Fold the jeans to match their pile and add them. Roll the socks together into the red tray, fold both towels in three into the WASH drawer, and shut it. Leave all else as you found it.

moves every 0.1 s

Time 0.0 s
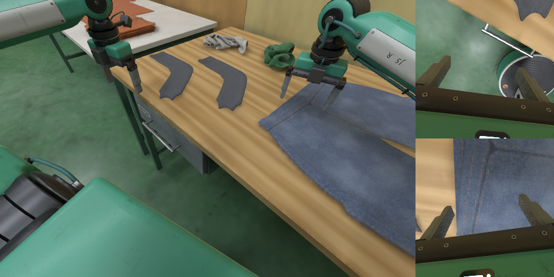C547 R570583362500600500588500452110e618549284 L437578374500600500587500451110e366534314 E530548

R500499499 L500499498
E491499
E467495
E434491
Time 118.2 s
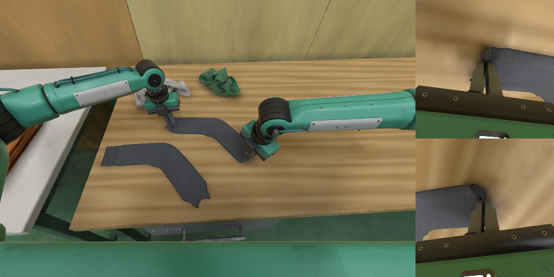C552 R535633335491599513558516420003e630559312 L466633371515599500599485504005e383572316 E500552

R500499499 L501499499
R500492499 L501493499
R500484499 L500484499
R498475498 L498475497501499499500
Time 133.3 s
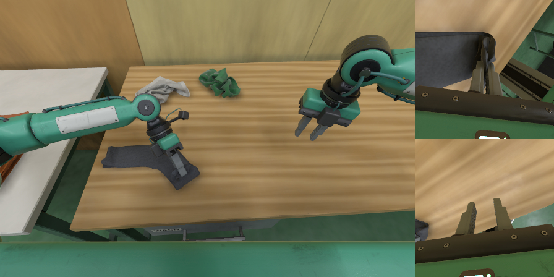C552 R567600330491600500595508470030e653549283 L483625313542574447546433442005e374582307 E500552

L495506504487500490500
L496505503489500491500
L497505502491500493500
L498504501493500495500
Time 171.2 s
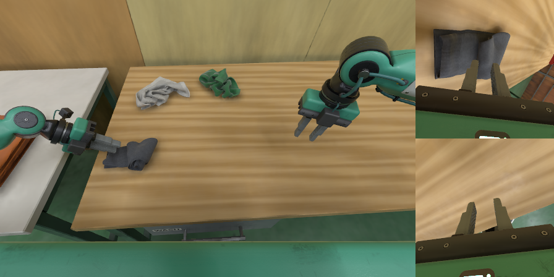C552 R567600330491600500595508470030e653549284 L430620334571569515567427515022e341562250 E500552

L501485499497500517500
L501487499497500517500e504496521
L502491499497501517500
L503493499497503517500
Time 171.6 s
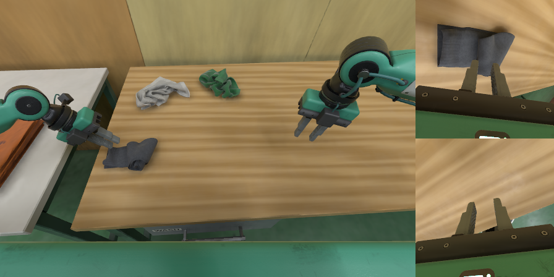C552 R567600330491600500595508470030e653549284 L430615334549586511585450518022e342561257 E500552

L505495499498504517500
L506495499498504517500
L508495499498505517500
L510496499498505516500
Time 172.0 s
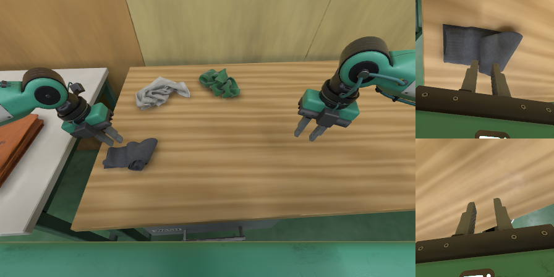C552 R567600330491600500595508470030e653549284 L432613334527596505595473514022e346561271 E500552

L512496499498505516500
L513496499498504517500
L514496500499504517500e525493543
L515497500499505517500e526492542
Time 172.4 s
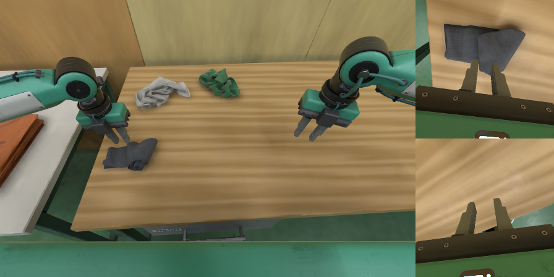C552 R567600330491600500595508470030e653549284 L437612334503600502600497508022e354559287 E500552

L515497500499505515500e528494539
L514498499498504513500e527494535
L512498499498503511500e524495529
L509498499499502508500
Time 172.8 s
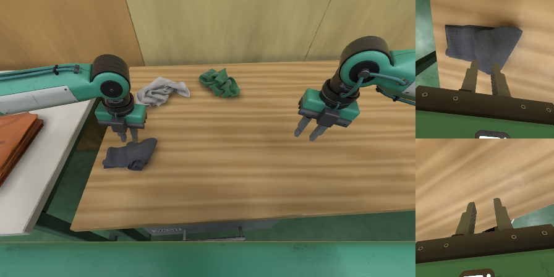C552 R567600330491600500595508470030e653549283 L443611334483599500599517502022e365556302 E500552

L505499499500501504500
hold
hold
L499499499500500500500
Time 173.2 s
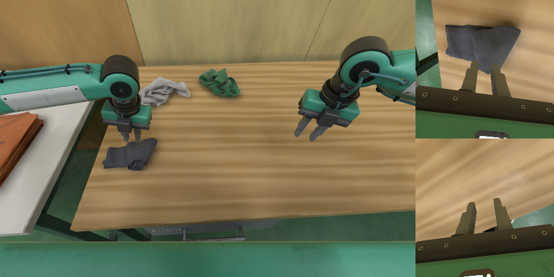C552 R567600330491600500595508470030e653549283 L444611334479598500598521501022e367556304 E500552

L500500499500500500528
L503504500
L505509500500501500500
L507515500500502501500
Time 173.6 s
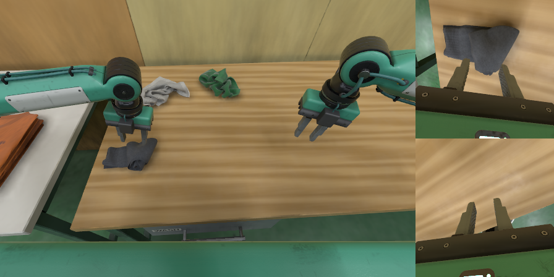C552 R567600330491600500595508470030e653549283 L445613334479598500598521500050e368557305 E500552

L508518500500502501500
L508520500500502501500
L506520500500502501500
L504521500500502501500
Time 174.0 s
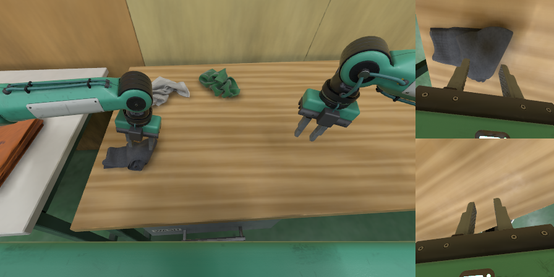C552 R567600330491600500595508470030e653549283 L449621335478597500597522497050e372561309 E500552

L502521500501502501500
L500519499
L500517498
L500513499
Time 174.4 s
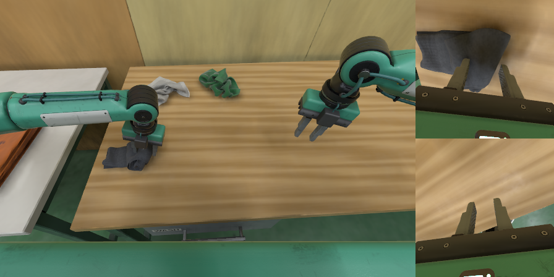C552 R567600330491600500595508470030e653549283 L449629335477597501597523496050e373565309 E500552

L500510499e501502501
L499506499
hold
hold
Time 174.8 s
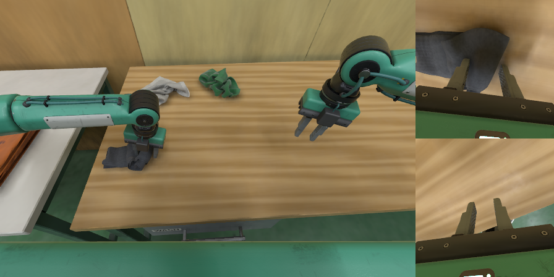C552 R567600330491600500595508470030e653549284 L449632335476597501597524496050e373566310 E500552

L495500500500500506482
L492500500500500512500
L494500499500500509500
hold
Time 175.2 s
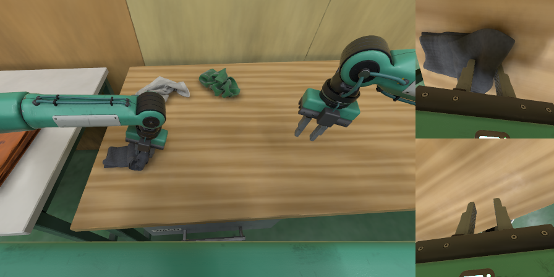C552 R567600330491600500595508470030e653549284 L447632335467594501594533496033e377565312 E500552

L498500499
L498500499500500500500
hold
hold
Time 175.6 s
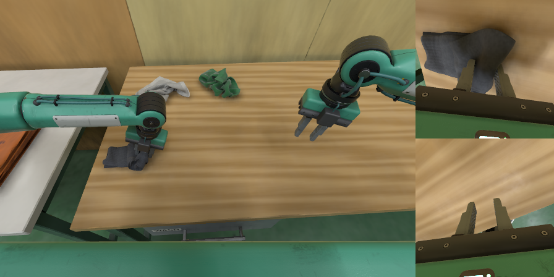C552 R567600330491600500595508470030e652549283 L447632335466594501594534496033e377565312 E500552

L497500499501500506490e510492508
L495499499501500512490e520482516
L494499500501500515490e525478519
L494499500500500515490e526481518
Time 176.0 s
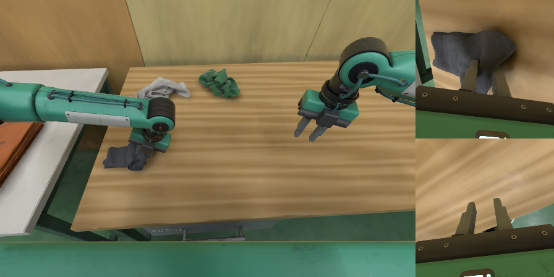C552 R567601330491600500595508470030e652549284 L445632335451587502587549496017e383560318 E500552

L496499500500500510490e518488513
L497499499500500503492e508495504
L498500499500500500492
L498500499500500500493
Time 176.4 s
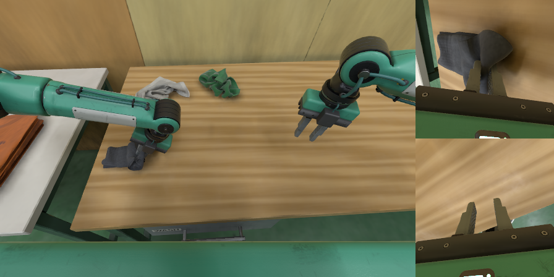C552 R567600330491600500595508470030e652549284 L445631335446584502584555496013e387556321 E500552

L499501499500500500493
L499501499500500500494
hold
hold
L498496499500499495500e492492495
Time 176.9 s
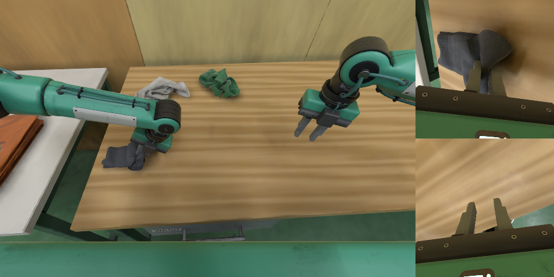C552 R567600330491600500595508470030e652549284 L445631335445584502583555496013e388556321 E500552

L497490499500499490500e483482489
L495484499500499486500e472483481
L494482499499499483500e466489475
L494483499499499482500
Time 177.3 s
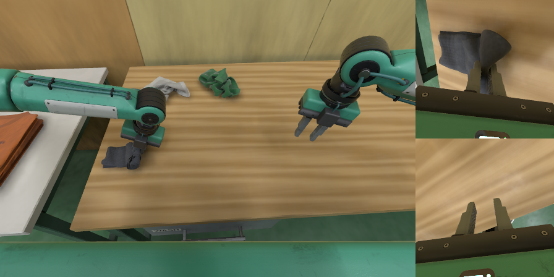C552 R567600330491600500595508470030e652549283 L444627335458591502591542497013e377549313 E500552

L495486499500499482500
L495489500500499482500e467510469
L494491499500498482500
L493492499500498482500
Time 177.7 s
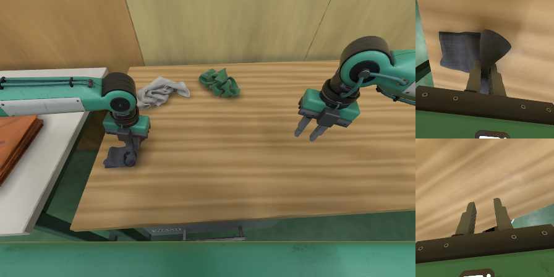C552 R567600330491600500595508470030e653549283 L442621335483599500599517498012e363552300 E500552

L494491499500498482500
L494493499500498482500
L494494499500499482500
L493495499500499482500
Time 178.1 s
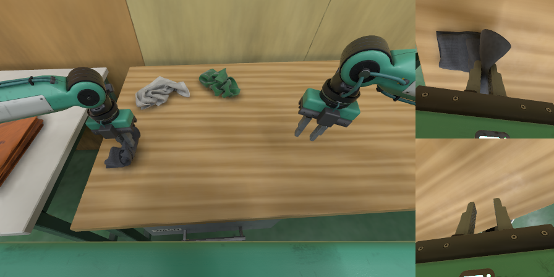C552 R567600330491600500595508470030e653549283 L439618335513599500599487501012e353554285 E500552

L493495499500498482500
L492496499500498482500
L492497499501498482500
L492499499501497482500
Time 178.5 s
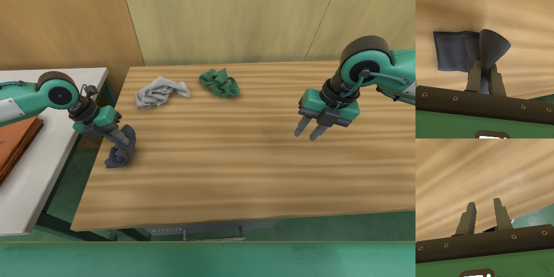C552 R567600330491600500595508470030e653549284 L436617335537593501593463504012e346558272 E500552

L492499499501497482500
L491500499501498482500
L490502498501498482500
L488503499501497482500
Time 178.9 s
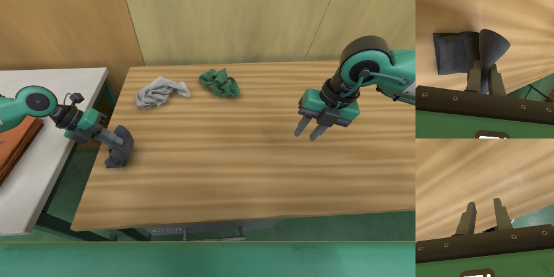C552 R567600330491600500595508470030e653549284 L432617335557582504582443506012e343560259 E500552

L487505499502497482500
L485510499502497484500
L484515498502497486500
L486516498501498488500
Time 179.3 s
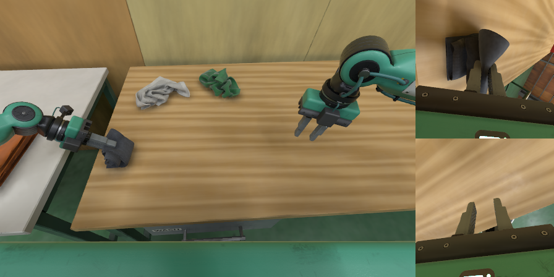C552 R567600330491600500595508470030e653549284 L427620335575566508565425507012e341561251 E500552

L489513499501498491500
L494507499501499495500
L498502499
hold
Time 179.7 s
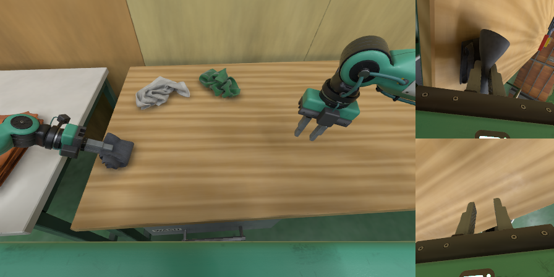C552 R567600330491600500595508470030e653549284 L423625334581557511556418508012e341562249 E500552

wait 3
L501499498
hold
L501499499
hold
hold
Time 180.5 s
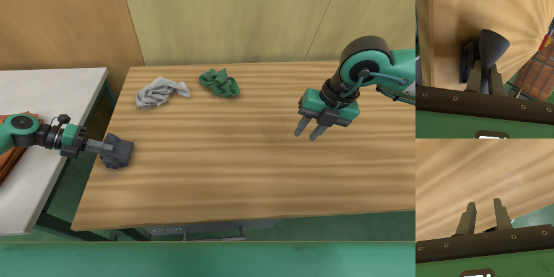C552 R567600330491600500595508470030e653549284 L423625334581557511557418508012e341562249 E500552

L503495499500500500516
L505493500
L503494500
hold
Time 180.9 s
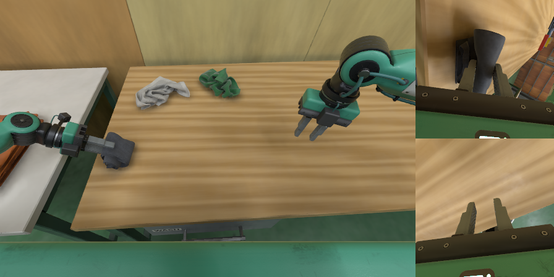C552 R567600330491600500595508470030e653549284 L424623335581557511557418508028e341562249 E500552

hold
L501499499
hold
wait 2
L488496497500500502500
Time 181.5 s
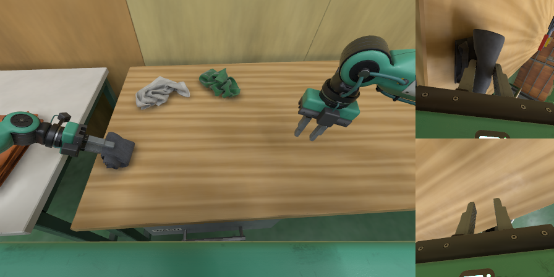C552 R567600330491600500595508470030e653549284 L424623334581557511557418508028e341562249 E500552

L477492496500500504500
L477486496499500509500
L486483497498500513500
L493481499498500516500
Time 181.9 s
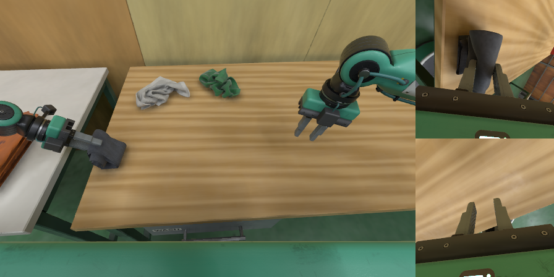C552 R567600330491600500595508470030e653549284 L416618333572569510568427509028e340559245 E500552

L498481499498500517500
L501482500498500518500
L502485499497501518500
L502488499498501518500e503496521
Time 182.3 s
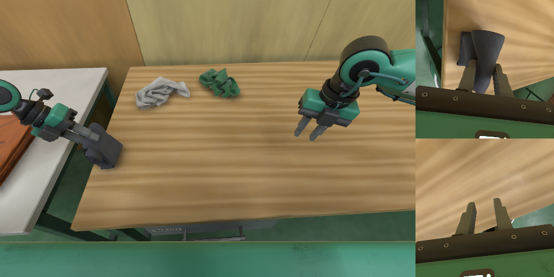C552 R567600330491600500595508470030e653549284 L415611333551585506585448511028e340558248 E500552

L503491500498502518500e503495524
L506493501498503517500e505496529
L509494502498503517500e507498533
L512493504499503517500e509497537
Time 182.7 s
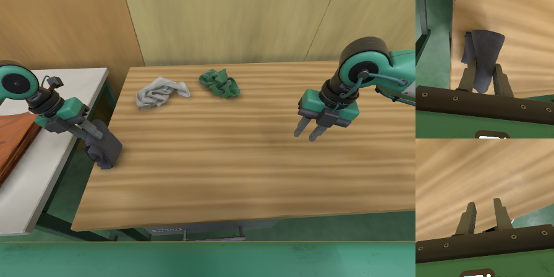C552 R567600330491600500595508470030e653549284 L417609334532595503594468509028e342557259 E500552

L513494504499503517500e514495540
L514495504499503516500
L514497504499502515500
L512498504499502512500
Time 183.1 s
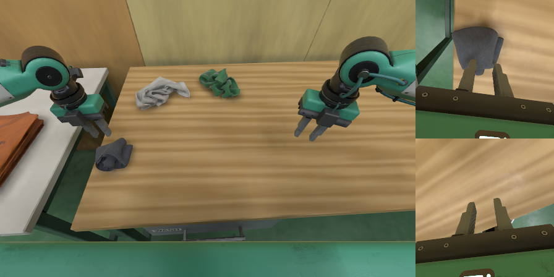C552 R567600330491600500595508470030e653549284 L423607336508600501599492506028e348555275 E500552

L509499502499501509500
L505499500500501505500
hold
hold
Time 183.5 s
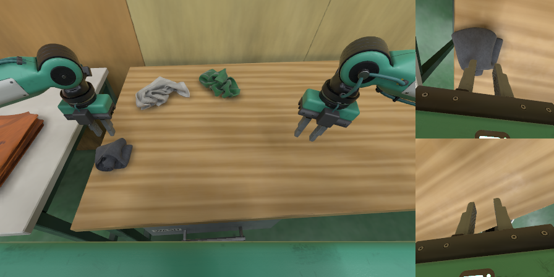C552 R567600330491600500595508470030e653549283 L425607337500600500600500504028e351554281 E500552

hold
L500499500
hold
L500499499
hold
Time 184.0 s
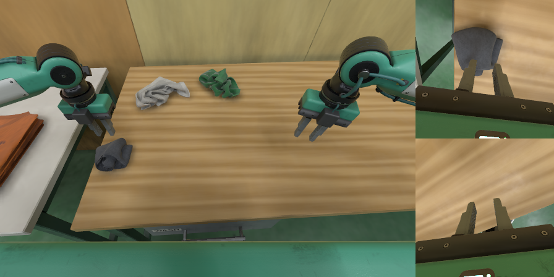C552 R567600330491600500595508470030e653549284 L425607337500600500600500504028e351554281 E500552

L500500498500500500540
L499504497500499500540
L497509495500498500540
L495513493500497500540
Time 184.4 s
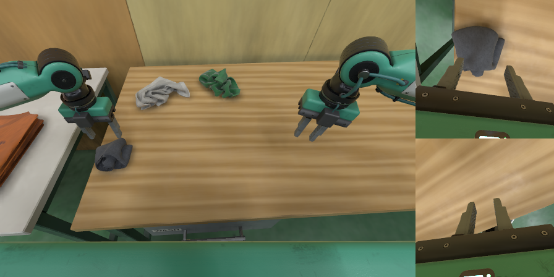C552 R567600330491600500595508470030e653549284 L425609336500600500600500506069e350555280 E500552

L493517491500497500540
L493518490500496500520
L493518490500496500500
L495514492500497500500
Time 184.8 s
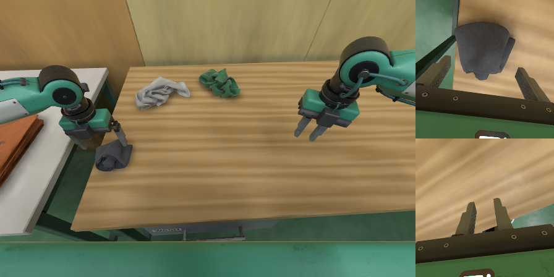C552 R567600330491600500595508470030e653549284 L421618332500600500599500512110e348557276 E500552

L496511494500498500500
L498505497
hold
hold
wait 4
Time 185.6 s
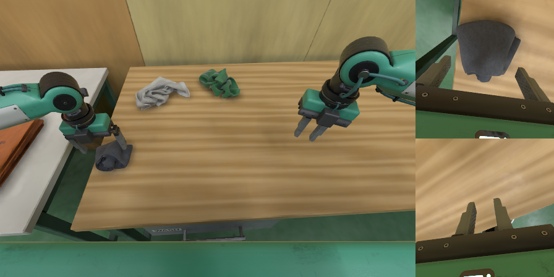C552 R567600330491600500595508470030e653549284 L421620332500600500599500513110e348558274 E500552

L500504499
L500508499
L500512499
L501515499
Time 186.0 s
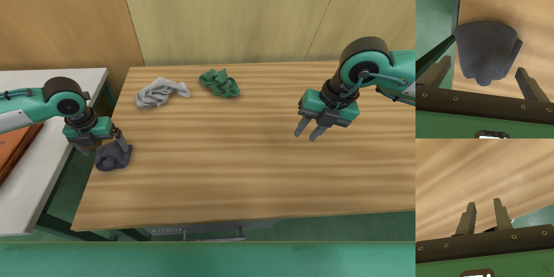C552 R567600330491600500595508470030e653549284 L421624332500600500599500513110e348559274 E500552

L501516499e502503504
L502516499e503503505
L503515499e503502506
L504515499e503504506
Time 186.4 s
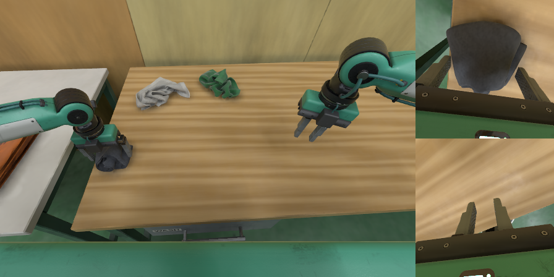C552 R567600330491600500595508470030e653549284 L422631331500600500599500513110e348561276 E500552

L503512500
L502508499
hold
L500501499
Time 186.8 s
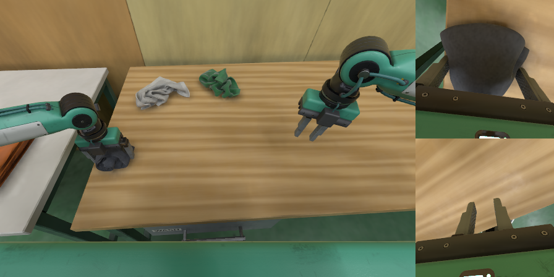C552 R567600330491600500595508470030e653549284 L423634332500600500599500513110e349562277 E500552

hold
hold
hold
L501499499500500500496
L502499499
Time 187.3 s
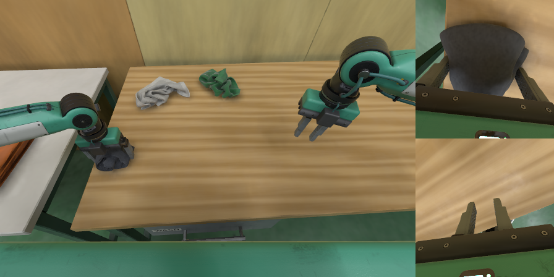C552 R567600330491600500595508470030e653549284 L423634332500600500599500513106e349562277 E500552

L503499499500500500496
hold
L501499499500500500496
L501499499
